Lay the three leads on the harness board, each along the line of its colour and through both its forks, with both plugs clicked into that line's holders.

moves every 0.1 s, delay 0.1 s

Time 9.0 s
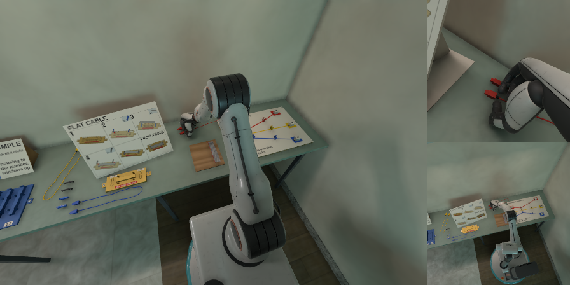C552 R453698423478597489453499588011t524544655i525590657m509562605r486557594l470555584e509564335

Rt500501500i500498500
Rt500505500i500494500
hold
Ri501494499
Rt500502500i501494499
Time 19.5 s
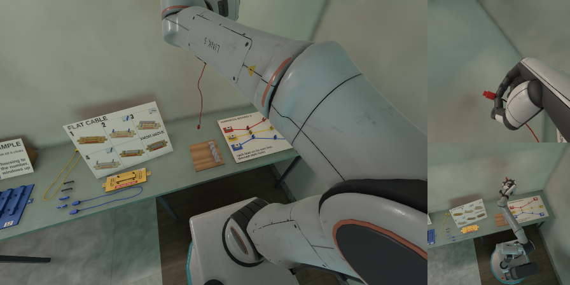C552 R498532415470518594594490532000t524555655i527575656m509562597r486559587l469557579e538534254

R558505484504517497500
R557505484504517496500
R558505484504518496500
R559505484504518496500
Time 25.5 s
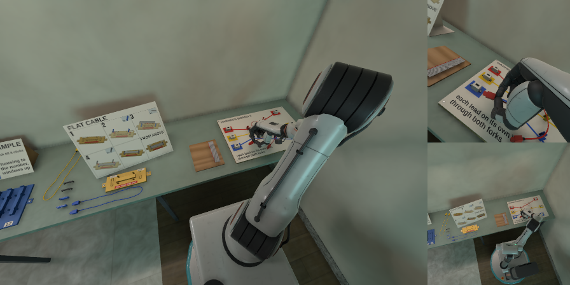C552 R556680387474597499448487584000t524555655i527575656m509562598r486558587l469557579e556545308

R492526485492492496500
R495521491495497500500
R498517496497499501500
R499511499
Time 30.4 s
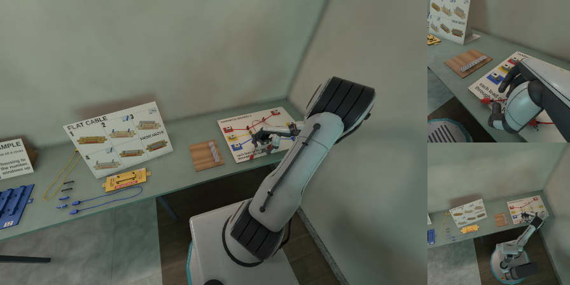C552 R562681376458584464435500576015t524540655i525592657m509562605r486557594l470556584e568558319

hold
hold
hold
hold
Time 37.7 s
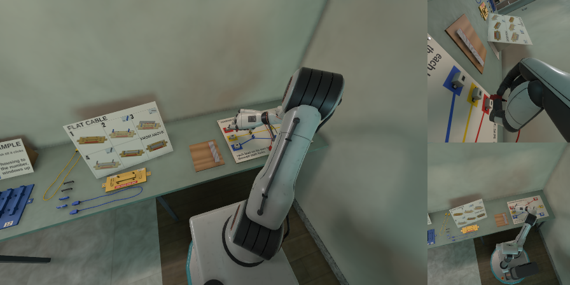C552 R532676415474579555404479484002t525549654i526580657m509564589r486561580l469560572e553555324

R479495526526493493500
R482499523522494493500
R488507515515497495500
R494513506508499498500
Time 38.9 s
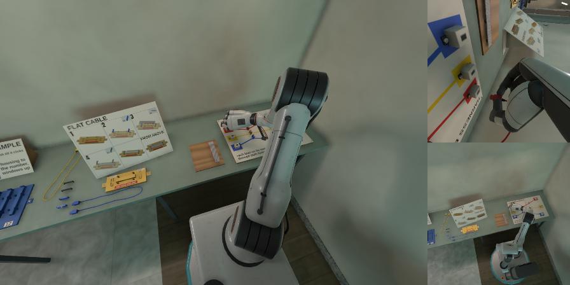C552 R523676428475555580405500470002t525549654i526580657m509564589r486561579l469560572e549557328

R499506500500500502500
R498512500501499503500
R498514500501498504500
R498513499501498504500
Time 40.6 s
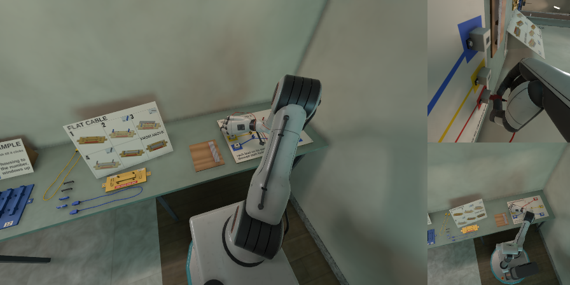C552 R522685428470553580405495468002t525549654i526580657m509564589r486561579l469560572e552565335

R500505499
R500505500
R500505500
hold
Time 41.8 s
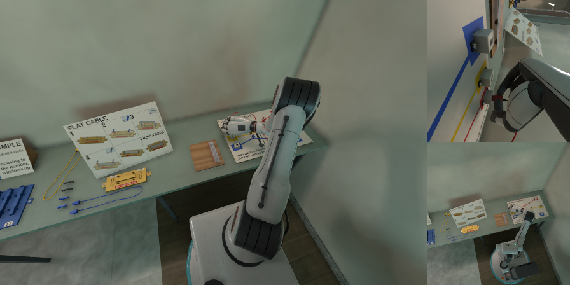C552 R522686428469553579405490470001t522550654i526581657m509564589r486561579l469560572e553567336

R501505500500496501500
R500505501500501500500
hold
R500503500
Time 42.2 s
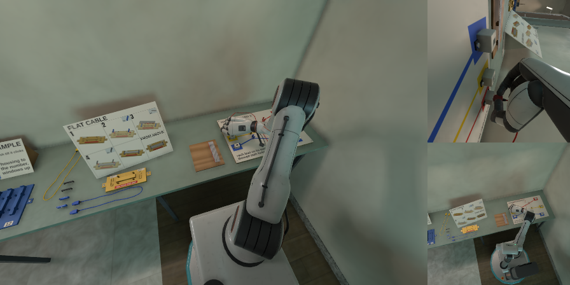C552 R522687428467552578406489468001t522550654i526581658m509564589r486561579l469560572e554568337

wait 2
R500502500t502513495i503486492
R500501499t499500500i500499500
Rt500499500i500501500
Rt500498500i500502500
R500501500t500498500i500502500
R500500500t500497500i499503500
R501499496t501491500i499510499m500499506r500497504l501498505
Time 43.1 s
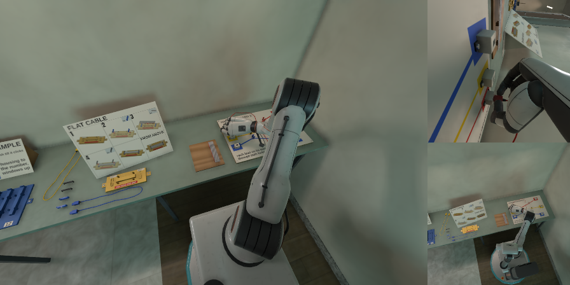C552 R522687428467553578406489468005t522547654i526583658m509564589r486561579l469560572e554568337

R503498492t501493500i499508499m500499508r500496505l500498504
R506496487t502497500m500499508r500497510l501497508
R507494482t501501500m500500509l500499505
R509490478m500499508r500499505l500500505
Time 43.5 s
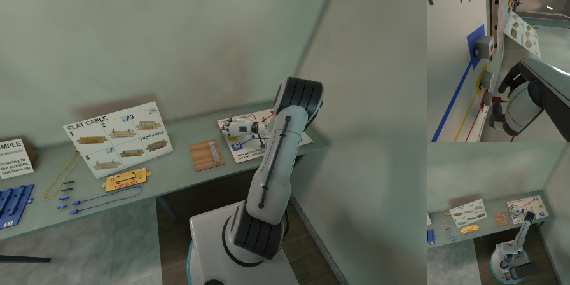C552 R524685424467552579406489468015t524540654i524592657m509562598r486557587l469556579e555565333

R509486478499501500500r500500503l500500502
R506487488494503499500r500500503l501500502
R502490500487507499500m500500501r500500503l501500502
R500488507481512499500l501500502
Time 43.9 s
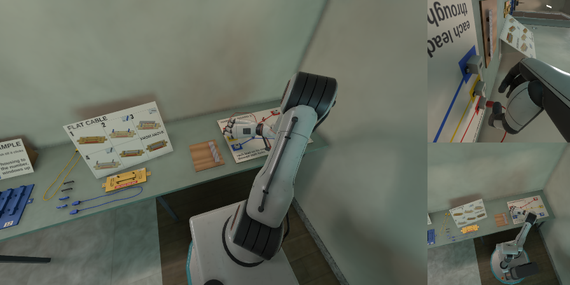C552 R527680417469555578405489470014t524542654i524592657m509561604r486557592l469556582e555559328

R500484509477517499500l500499502
R500483509477521499500
R500484510478523499500l500499501
R501485510480525501500
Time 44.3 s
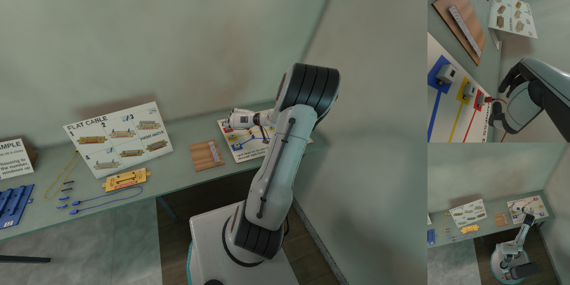C552 R528675420487578561401485498014t524542654i524592657m509561605r486557594l469556584e547550321

R502486510483527502500
R502489510485527503500
R503491511487528504500
R505494512489529504500
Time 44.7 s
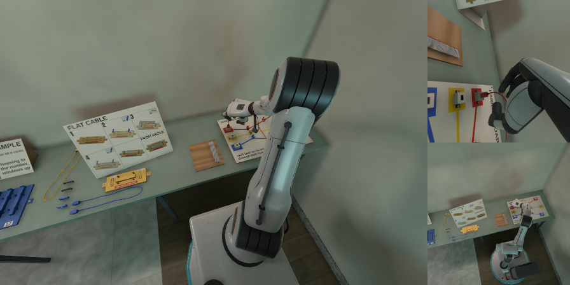C552 R531670424506593535412488546014t524542654i524592657m509561605r486557594l469555585e539545314

R505495513491530505500
R506499513493529506500
R506501512495530506500
R506504511496530507500
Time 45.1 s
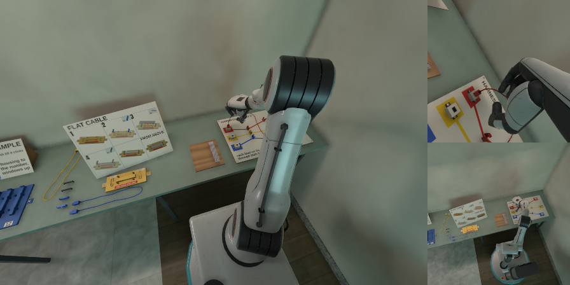C552 R533669428510598519438491578014t524542654i524592657m509561605r486557594l469555585e537544314

R506506509497530507500
R505508507498528507500
R503509504499524507500
R502510502500518505500
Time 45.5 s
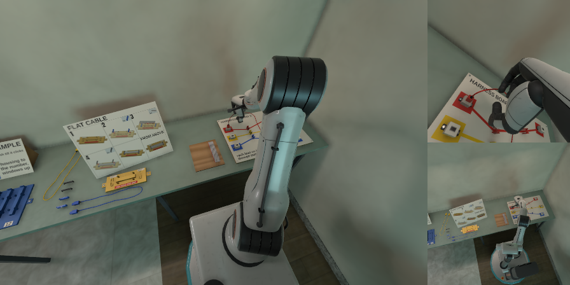C552 R535671432505599510480491597014t524542654i524592657m509561605r486557594l469555585e534545315

R501508501500513503500
R501505500500507501500
hold
hold
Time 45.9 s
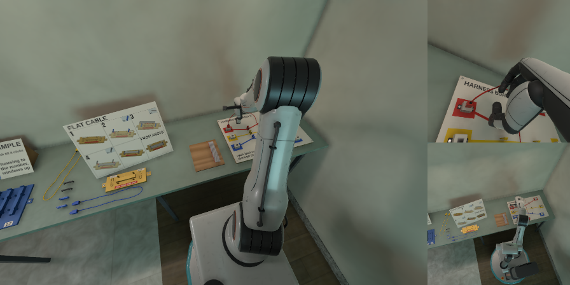C552 R536673433501600509501491600014t524542654i524592657m509561605r486557594l469555585e533545316

R500501499500500500500
hold
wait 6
B500496500
B500486500
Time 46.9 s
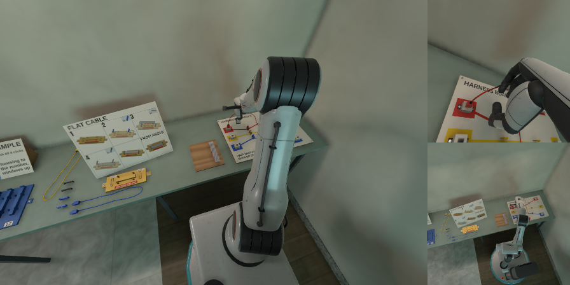C552 R536673433501600509501491600014t524542654i524592657m509561605r486557594l469555585e533545316

B501472500
B502458500
B502448500
B502443500
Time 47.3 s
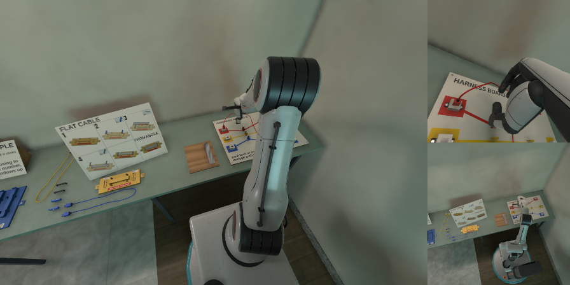C552 R540670438501600509501491600014t524542654i524592657m509561605r486557594l469555585e538542322

B502442499
B502446499
B501454500
B501464500
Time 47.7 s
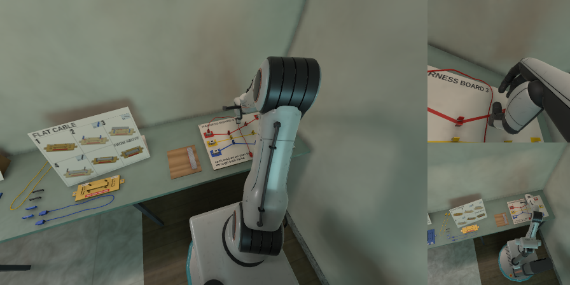C551 R539670438501600509500491600014t524542654i524592657m509561605r486557594l469555585e536542321

B501477500
hold
hold
R499501498
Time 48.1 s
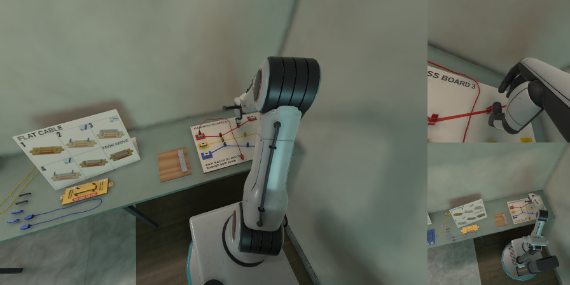C552 R537673434500600509500491600014t524542654i524592657m509561605r486557594l469555585e534545318

hold
hold
hold
R502504501499499501500
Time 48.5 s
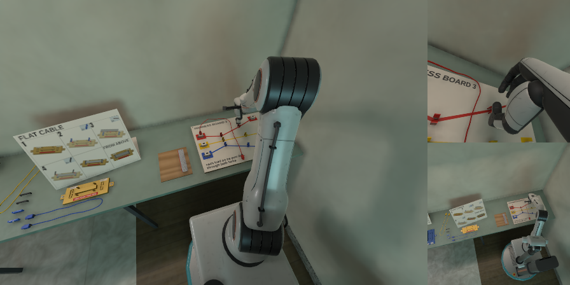C552 R537670434501600509501491600014t524542654i524592657m509561605r486557594l469555585e533542317

R504507502497499501500
R504508502496499501500
R504508502496500501500
R504507503496500500500
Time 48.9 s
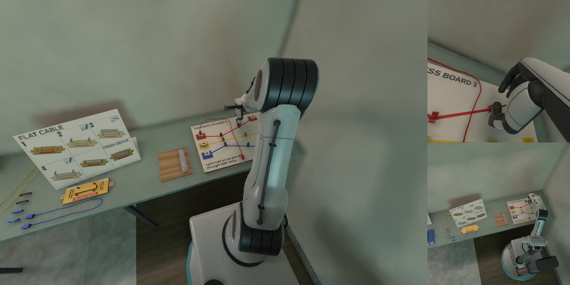C552 R538673435499600504500496600014t524542654i524592657m509561605r486557594l469555585e535544321

R504507502496500499500
R502505501
hold
R500500499500500500500
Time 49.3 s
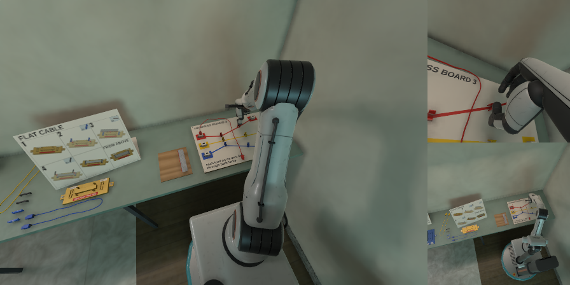C552 R539675435500600500500500600014t524542654i524592657m509561605r486557594l469555585e535545323

hold
hold
R498506501503506502500
R495510502506513504500
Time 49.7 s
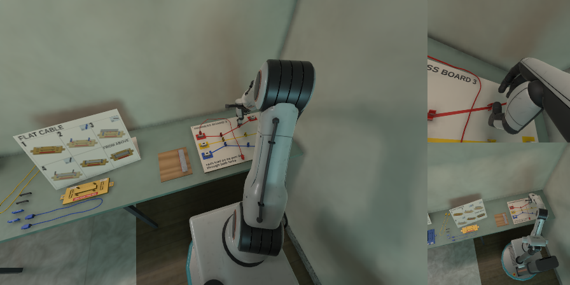C552 R539675435499600501501499600014t524542654i524592657m509561605r486557594l469555585e535545323

R494513501507516504500
R495513501507517503500
R494513502505517501500
R494512503504517499500
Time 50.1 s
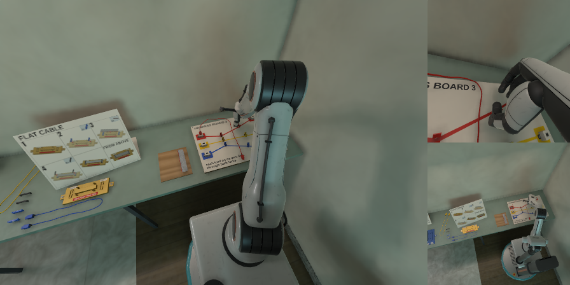C552 R536680437495599512525490596014t524542654i524592657m509561605r486557594l469555585e532546324

R493513502503519498500
R493513501502519497500
R493510502501519497500
R493510503499519497500
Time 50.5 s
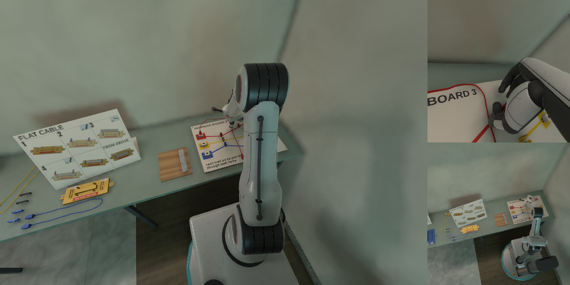C552 R534684438502599516551485585014t524542654i524592657m509561605r486557594l469555585e526549328

R493509504498520498500
R493509503497520499500
R493509503496522500500
R493508504495523502500
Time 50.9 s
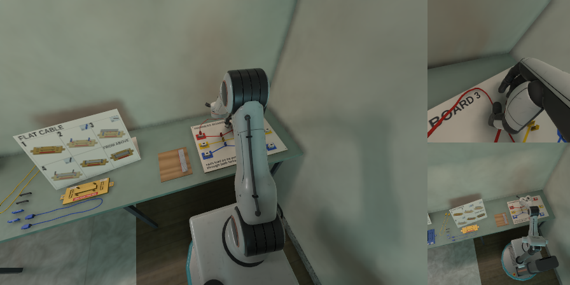C552 R532688440508599511574487565014t524542654i524592657m509561605r486557594l469555585e519555334

R493507504494524506500
R493506504494524508500
R495505503495517507500
R498503502
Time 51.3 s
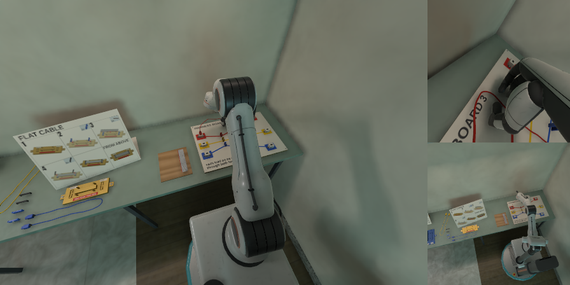C552 R529691441501600501594498535014t524542654i524592657m509561605r486557594l469555585e515565341

R501501501
R500501500
hold
Ri500499499
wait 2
R501503499
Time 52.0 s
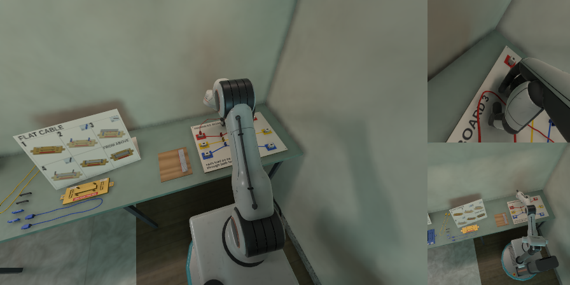C552 R528692441500600500594500533013t524542654i524591656m509561605r486557594l469555585e515567343

R501504499
R500505499i500500501
R500500499
hold
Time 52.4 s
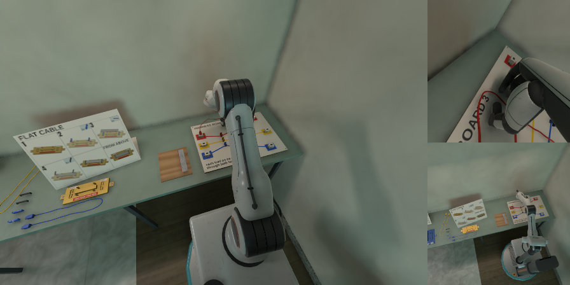C552 R528692441500600500594500533013t524542654i525591655m509561605r486557594l469555585e515567343

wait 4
Rt500505500i500495500
hold
hold
R499501500t500502500i500495500
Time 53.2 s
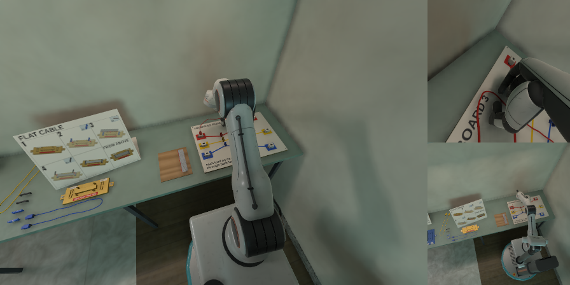C552 R528692441500600500594500533007t524546654i525587656m509561605r486557594l469555585e515567343

Rt500502500
Ri500496500
Rt500503500i500496500
Rt500504500i500496500
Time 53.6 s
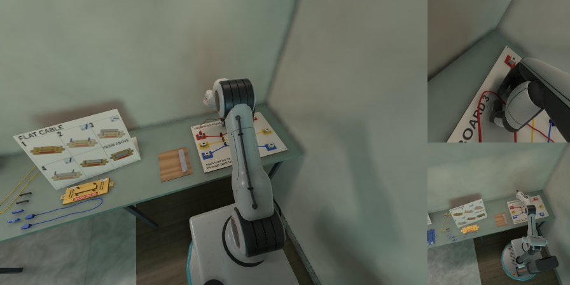C552 R528692441500600500594500533003t524548654i526583656m509561605r486557594l469555585e515567343

Ri500496500
Rt500504500i500496500
Rt500504500i500496500
Rt500504500i500496500
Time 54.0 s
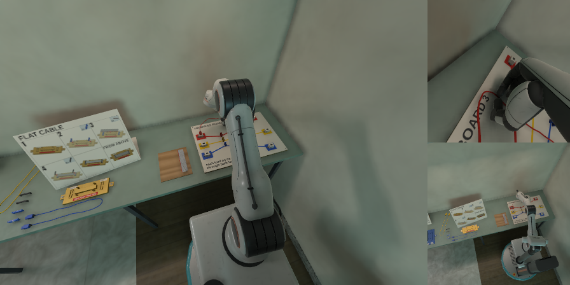C552 R528692441500600500594500533000t524552654i526578656m509561605r486557594l469555585e515567343

Rt500504500i500496500
Rt500504500i500496500
Rt500504500i500496500
Rt500504500i500496500
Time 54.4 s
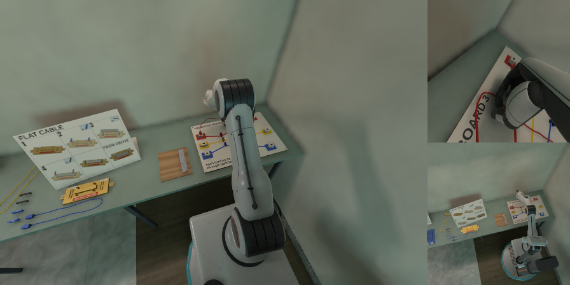C552 R528692441500600500594500533000t524556655i526575657m509561605r486557594l469555585e515567343

Rt501505500i501496499
Rt500501499i500499499
Rt501504497i501496497m500500499r500500499l501500499
Rt501507496i501493496m500500496r500500496l501501496
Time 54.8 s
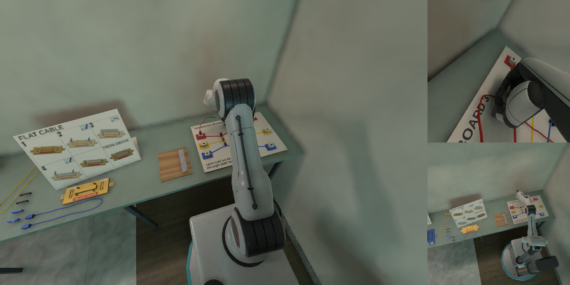C552 R528691441500600500594500533000t524558656i527575658m509561605r486557594l469555585e515567343

Rt502509495i502491495m500500495
Rm500500495r500500496l501501496
R500500499m500500495r500500496l501501496
R500497499m500500496r500500496
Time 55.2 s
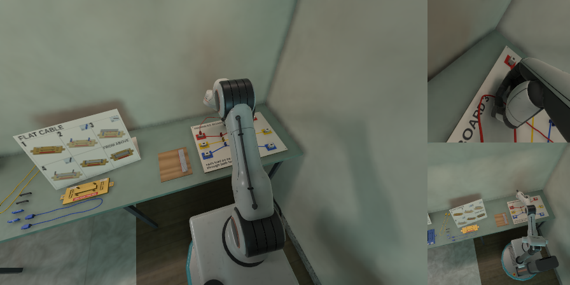C552 R528692441500600500594500533000t524557655i527574657m509562600r486557589l470556581e515567343

R500493499501500500500m500500496r500501496l500501497
R501489499m500500496r500501496l500501497
R501486499501498500500m500500496r500501496l500501497
R501485499502494499500m500500496r499501496l500501497
